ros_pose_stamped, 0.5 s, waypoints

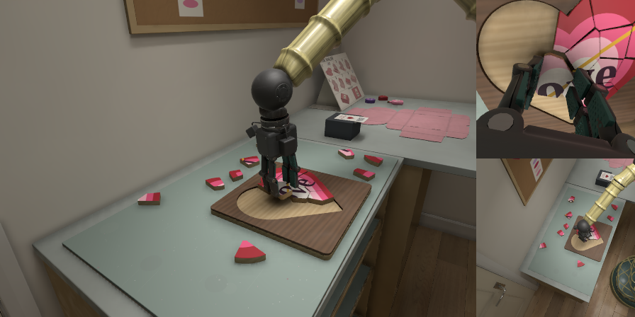R 650 -49 71, -6 -10 -99, -50 -86 12, 46. Camera 409 547 417, 47 -78 -40, -86 -50 -4
pose: {position: {x: 0.6500, y: -0.0486, z: 0.0712}, orientation: {x: 0.964, y: -0.260, z: -0.015, w: 0.058}}
gripper: {position: 0.0456}

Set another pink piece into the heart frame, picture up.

pose: {position: {x: 0.6510, y: -0.0501, z: 0.0579}, orientation: {x: 0.963, y: -0.261, z: -0.014, w: 0.060}}
gripper: {position: 0.0359}
